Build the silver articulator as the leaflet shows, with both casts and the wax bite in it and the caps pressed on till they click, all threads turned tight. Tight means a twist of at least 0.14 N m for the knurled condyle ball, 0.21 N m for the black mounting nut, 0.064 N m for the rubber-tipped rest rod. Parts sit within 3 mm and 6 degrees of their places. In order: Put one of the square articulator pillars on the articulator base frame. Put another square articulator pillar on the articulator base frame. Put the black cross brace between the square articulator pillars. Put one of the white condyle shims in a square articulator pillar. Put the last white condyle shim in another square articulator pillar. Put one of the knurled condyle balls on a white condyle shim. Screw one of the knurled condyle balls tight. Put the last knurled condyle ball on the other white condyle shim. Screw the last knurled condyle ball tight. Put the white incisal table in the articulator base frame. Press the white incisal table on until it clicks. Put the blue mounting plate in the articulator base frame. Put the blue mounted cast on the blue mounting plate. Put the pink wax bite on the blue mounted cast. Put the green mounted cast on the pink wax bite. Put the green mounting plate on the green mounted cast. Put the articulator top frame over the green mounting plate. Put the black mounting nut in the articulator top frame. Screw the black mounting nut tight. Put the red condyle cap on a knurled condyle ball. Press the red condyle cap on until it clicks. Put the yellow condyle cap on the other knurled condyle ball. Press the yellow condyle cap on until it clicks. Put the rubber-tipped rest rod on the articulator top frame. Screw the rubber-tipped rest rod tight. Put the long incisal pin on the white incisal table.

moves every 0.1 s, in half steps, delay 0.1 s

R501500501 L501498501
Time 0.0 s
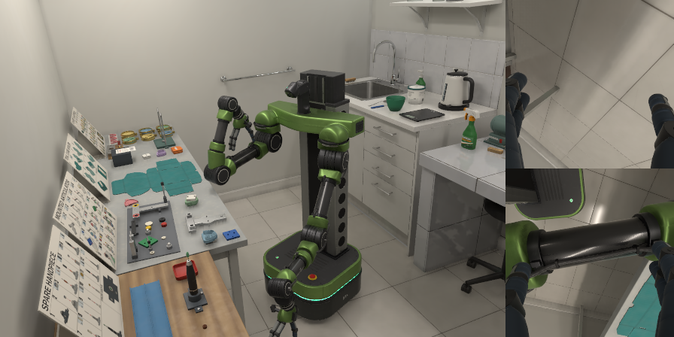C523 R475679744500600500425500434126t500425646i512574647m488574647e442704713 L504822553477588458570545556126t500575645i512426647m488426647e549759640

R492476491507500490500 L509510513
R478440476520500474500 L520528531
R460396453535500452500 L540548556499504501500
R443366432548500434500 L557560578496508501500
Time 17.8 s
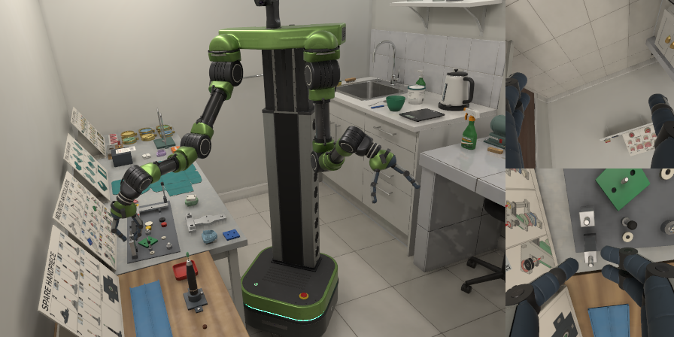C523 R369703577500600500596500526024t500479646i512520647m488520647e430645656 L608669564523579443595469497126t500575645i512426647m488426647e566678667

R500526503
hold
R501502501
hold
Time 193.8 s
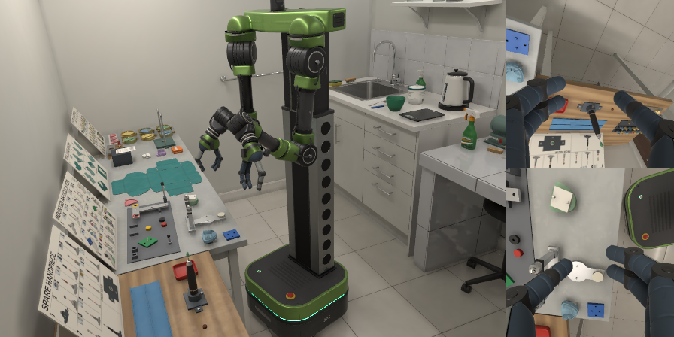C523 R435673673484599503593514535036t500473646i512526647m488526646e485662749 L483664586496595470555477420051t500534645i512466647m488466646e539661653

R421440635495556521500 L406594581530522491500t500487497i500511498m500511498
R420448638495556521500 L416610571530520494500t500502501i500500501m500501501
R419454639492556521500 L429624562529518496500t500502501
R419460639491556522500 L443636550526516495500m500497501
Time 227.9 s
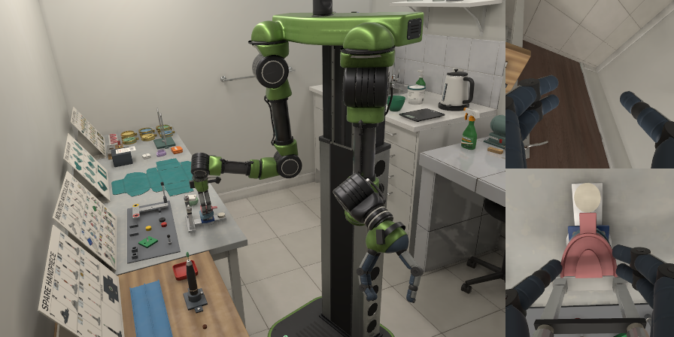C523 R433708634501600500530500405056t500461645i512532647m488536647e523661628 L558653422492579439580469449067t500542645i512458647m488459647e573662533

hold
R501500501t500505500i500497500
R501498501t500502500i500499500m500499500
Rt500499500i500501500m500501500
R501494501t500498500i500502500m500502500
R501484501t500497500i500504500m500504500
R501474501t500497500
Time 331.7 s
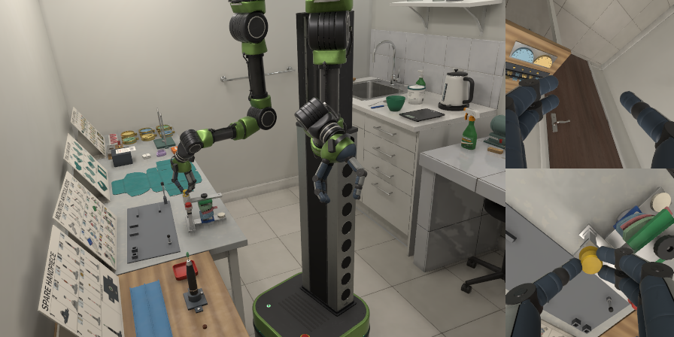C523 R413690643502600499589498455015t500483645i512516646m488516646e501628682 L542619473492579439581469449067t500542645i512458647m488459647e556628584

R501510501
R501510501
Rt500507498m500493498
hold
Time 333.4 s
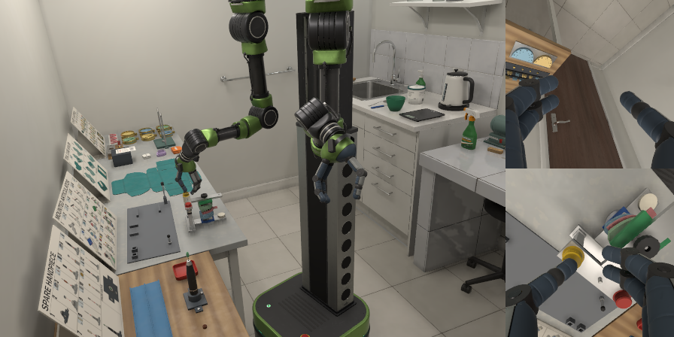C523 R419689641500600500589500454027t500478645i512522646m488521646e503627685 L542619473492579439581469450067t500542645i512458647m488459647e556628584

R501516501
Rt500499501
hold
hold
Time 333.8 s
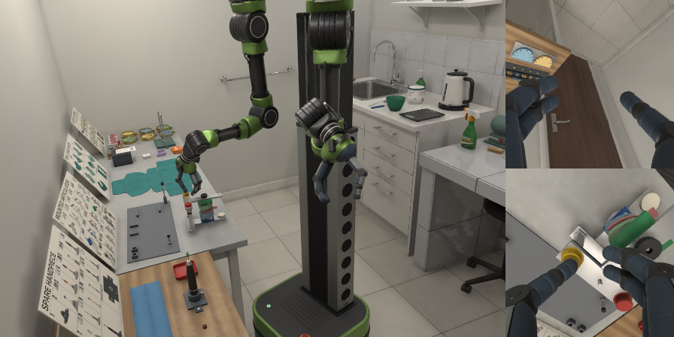C523 R419690641499600500589502454027t500478644i512522646m488522646e503627685 L543619473492579439581469449067t500542645i512458647m488459647e556628584

R504500502i500499500
R501488499499498496500t500502500i500497499m500497499
R495476486497496494500t500506499i500494499m500495499
R485464465497494494500t500508497i500493498m500493498
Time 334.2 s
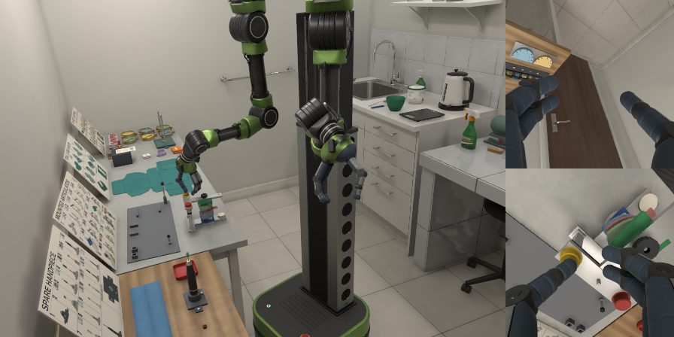C523 R419688640500600500589500455023t500479645i512520646m488520646e503628684 L542619473492579439581469449067t500542645i512458647m488459647e556628584

R470468435497494494500t500507498m500494499
R459482405496492493500t500498502i500501501m500501501
R447500380498490491500t500498502i500501501m500502501
R441514367498490491500t500496502i500503501m500503501
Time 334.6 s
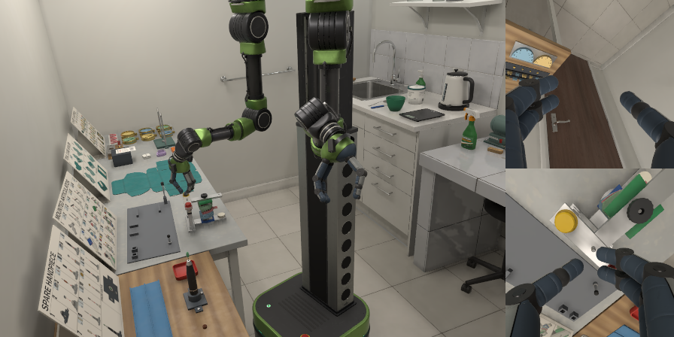C523 R412685626504600499591496459017t500482645i512517646m488517646e491628676 L542619473492579439581469450067t500542645i512458647m488459647e556628584

R439532363496490493500i500502501m500502501
R442548369495490491500
R450570386495490494500
R459586408495492494500
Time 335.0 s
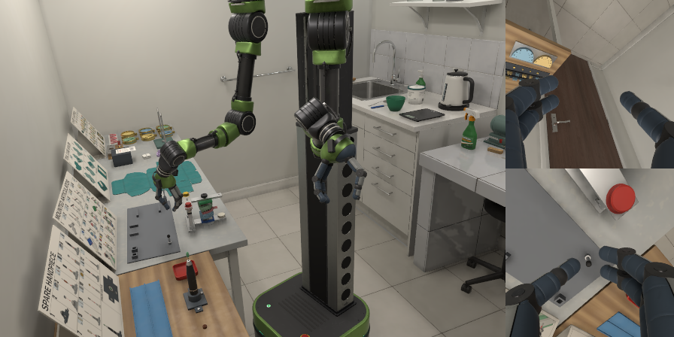C523 R402693603509600498593490465021t500481645i512519647m488519647e475624658 L542619473492579439581469449067t500542645i512458647m488459647e556628585

R474590439496494496500
R487580468
R498554489497496500500
hold
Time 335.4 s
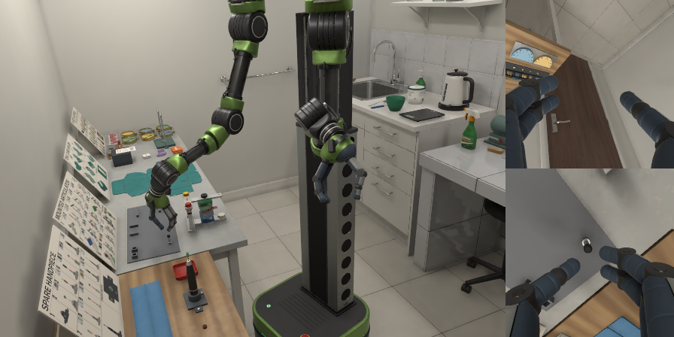C523 R399706595512599497594488468021t500481645i512519647m488519647e466619649 L542619473492579439581469449067t500542645i512458647m488459647e556628585

R501508501
hold
hold
hold
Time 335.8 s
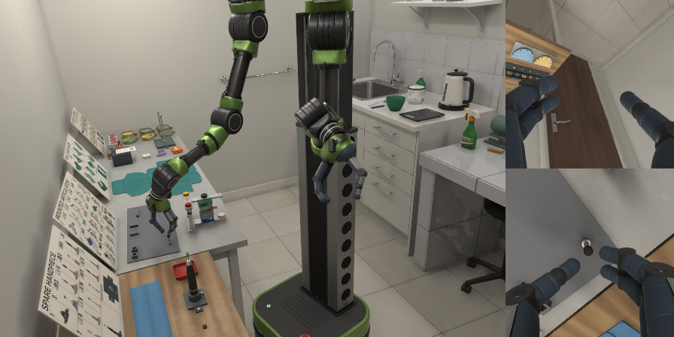C523 R399707595512599496594488468021t500481645i512519647m488519647e466619649 L542619473492579439581469449067t500542645i512458647m488459647e556628585

hold
hold
R500498503
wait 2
R500508503
R500518503500502500500
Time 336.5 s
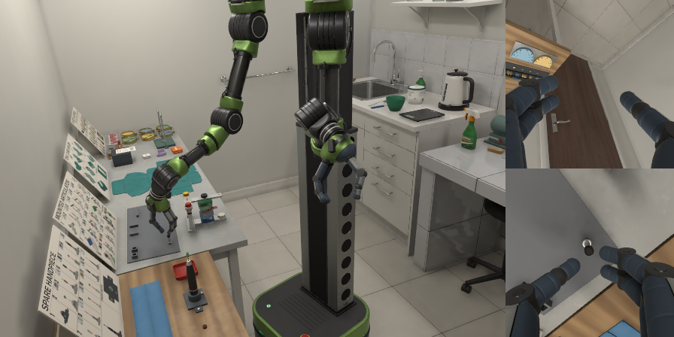C523 R399708595512599496594488468021t500481645i512519647m488519647e465618649 L542619473492579439581469449067t500542645i512458647m488459647e556628585

R501528501
R501532501
R501528501
R501520501
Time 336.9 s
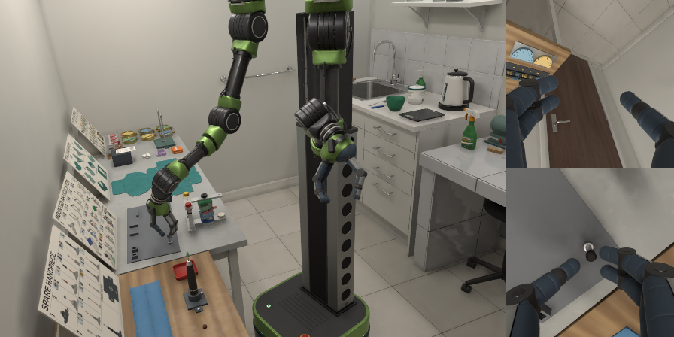C523 R399713595512599496594488468021t500481645i512519647m488519647e463617646 L542619473492579439581469449067t500542645i512458647m488459647e556628585

hold
hold
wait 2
Rt500504500i500495500m500495500
hold
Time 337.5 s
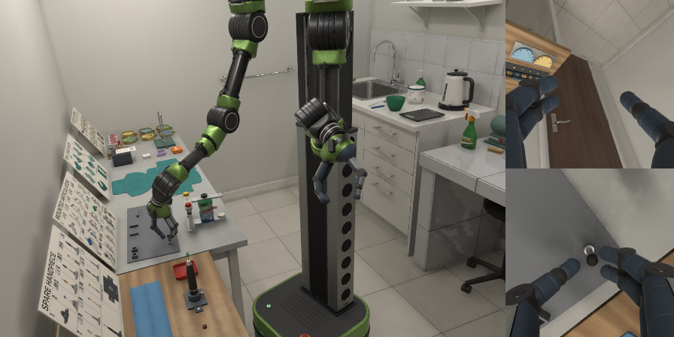C523 R399714595512599496594488468021t500481645i512519647m488519647e463616646 L542619473492579439581469449067t500542645i512458647m488459647e556628585

Rt500505500i500495500m500495500
Rt500505500i500494500m500495500
Rt500504500i500495500m500495500
Rt500505500i500494500m500495500
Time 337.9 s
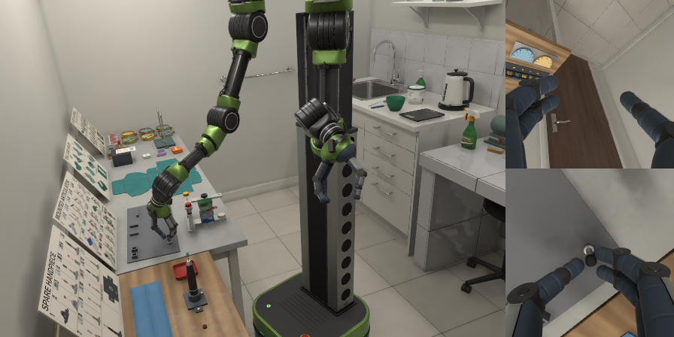C523 R399714595512599496594488468009t500487645i512512647m488513647e463616646 L542619473492579439581469449067t500542645i512458647m488459647e556628585

Rt500499500i500499500m500494500
Rt500499500m500494500
Rt500502499i500497498m500499499
Rt500507498i500494498m500498498
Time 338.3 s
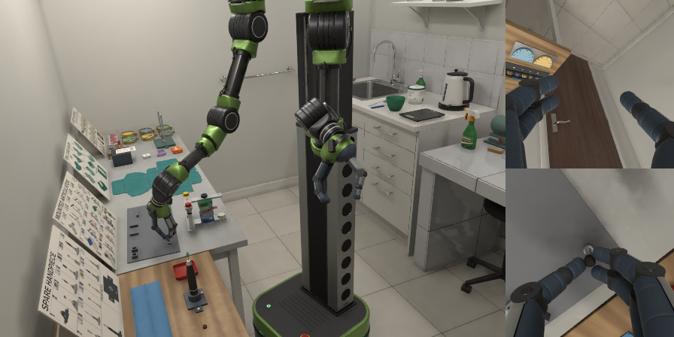C523 R399714595512599496594488468005t500487646i512511647m488506647e463616646 L542619473492579439581469449067t500542645i512458647m488459647e556628585

Rt500511496i500491497m500496497
Rt500512495i500490496m500494497
Rt500510496i500489496
Rt500508497i500488495
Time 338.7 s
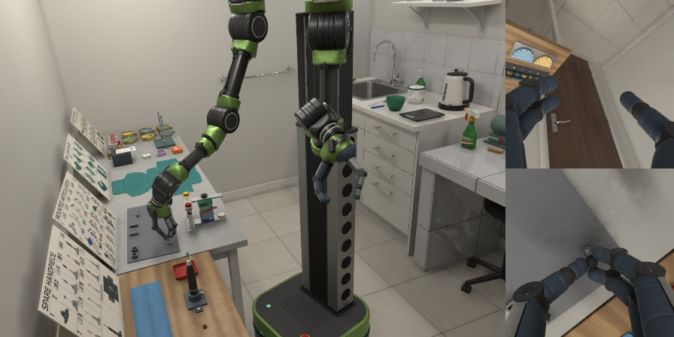C523 R399714595512599496594488468000t500491644i512512647m488503644e462616646 L542619473492579439581469449067t500542645i512458647m488459647e556628585

Rt500507497i500487495
hold
hold
R501474501500498500500
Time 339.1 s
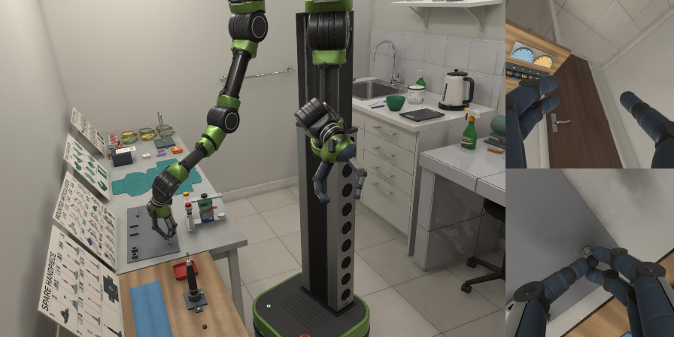C523 R399714595512599496594488468000t500491644i512512648m488502644e462616646 L542619473492579439581469449067t500542645i512458647m488459647e556628585

R500446503499496501500
R497414503499492501500
R493390504499488501500
R483370505498480504500
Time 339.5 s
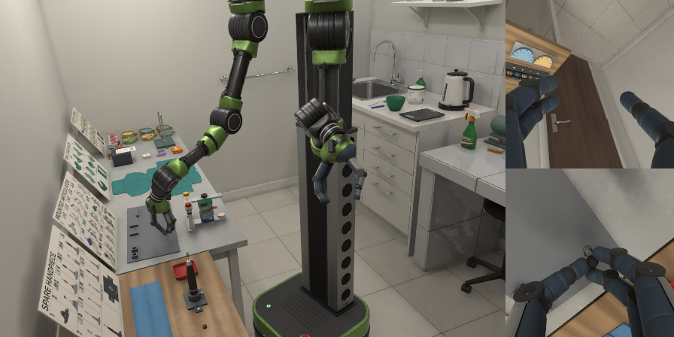C523 R398705595511599496595488470000t500491644i512512647m488502644e467620651 L542619473492579439581469449067t500542645i512458647m488459647e556628585

R473362506500472506500
R456368508501460510500
R440382509501448513500
R437414509502442514500
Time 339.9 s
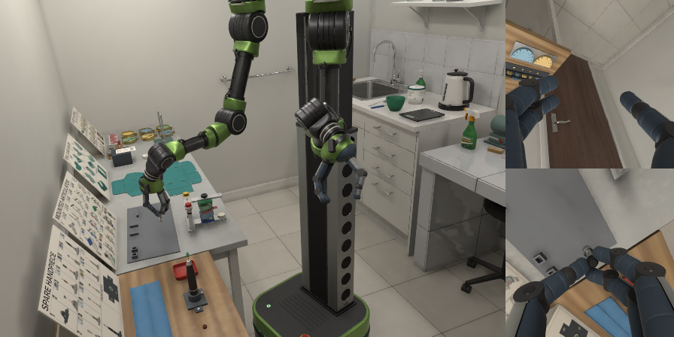C523 R393683595507600497599493488000t500491644i512512647m488502644e469621654 L542619473492579439581469449067t500542645i512458647m488459647e556628585

R443446509502444514500
R463472507501462510500
R480488505500480506500
hold
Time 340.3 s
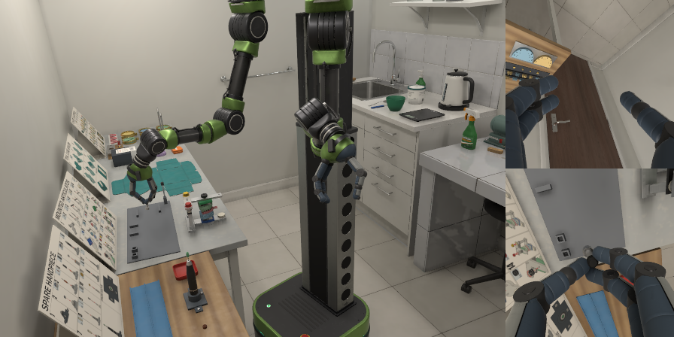C523 R384674596501600500599499516000t500491644i512512647m488502644e467621655 L542619473492579439581469449067t500542645i512458647m488459647e556628585

hold
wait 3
R504498502
hold
R504498502t500506498i500486494
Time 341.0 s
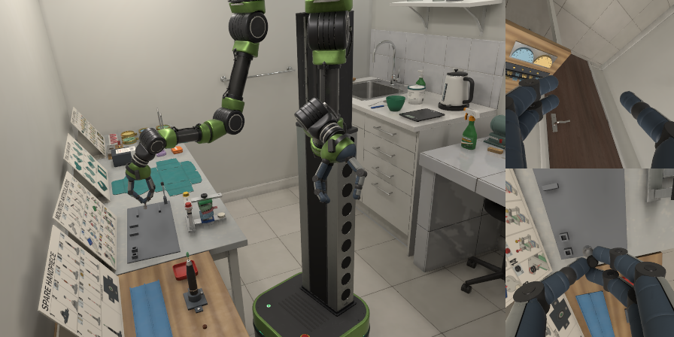C523 R383673596500600500598500518000t500491644i512512647m488502644e467621655 L542619473492579439581469449067t500542645i512458647m488459647e556628585

hold
R503500503
hold
hold
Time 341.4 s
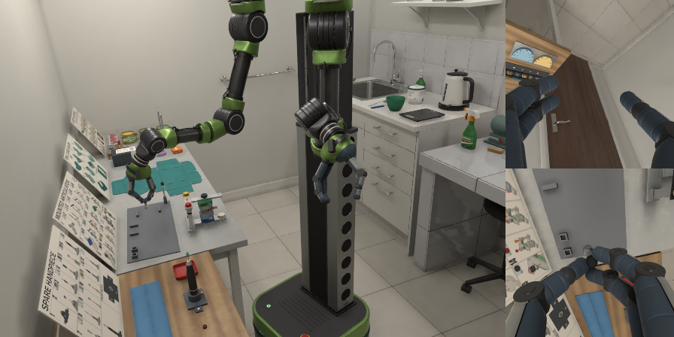C523 R384674596500600500598500518000t500491645i512511647m488502644e467621655 L542619473492579439581469449067t500542645i512458647m488459647e556628585

hold
B492500500
B479499500
B465499500
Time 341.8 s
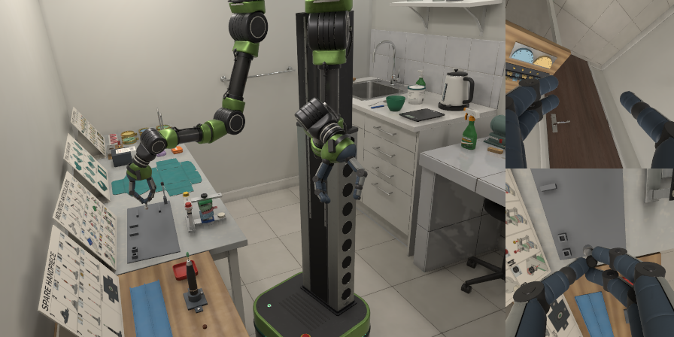C523 R386675598501600500598499518000t500491645i512511647m488502644e471621658 L544620474492579439580469449067t500542645i512458647m488459647e560628587

B454498499
B445498499
B441498500
B441498500
